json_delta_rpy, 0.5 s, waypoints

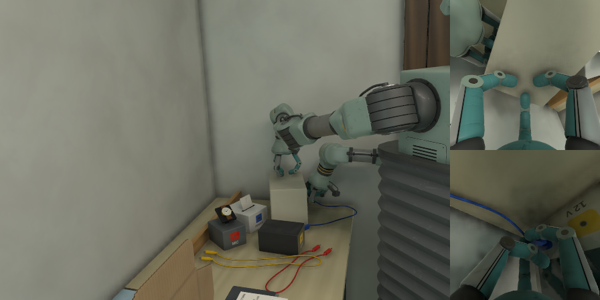R 619 75 33, 42 11 -90, 32 91 26, 15, tips 0 28 100, 8 3 131, -9 4 132. L 660 173 150, 0 0 -100, -55 83 0, 29, tips 0 23 133, 19 -11 132, -19 -11 132. Base. Camera -652 858 625, 92 -31 -24, -34 -94 -8

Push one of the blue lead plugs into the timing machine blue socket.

{"right": {"position": {"x": 9.8, "y": 21.1, "z": 0.9}, "rotation": {"roll": 4.8, "pitch": -2.4, "yaw": 2.1}, "grip": 0.00, "thumb": {"thumb_x": 0.0, "thumb_y": -0.1, "thumb_z": 0.1}, "index": {"index_x": -5.4, "index_y": -1.2, "index_z": -3.0}, "middle": {"middle_x": 5.6, "middle_y": -2.6, "middle_z": -3.5}}, "left": {"position": {"x": -11.9, "y": -8.8, "z": -19.7}, "thumb": {"thumb_x": 0.0, "thumb_y": -1.3, "thumb_z": -0.9}, "index": {"index_x": 0.2, "index_y": 0.0, "index_z": -0.1}, "middle": {"middle_x": -0.3, "middle_y": -0.1, "middle_z": 0.1}}, "base": {"forward": 0.1, "left": 0.1, "turn_left": 0.0}}
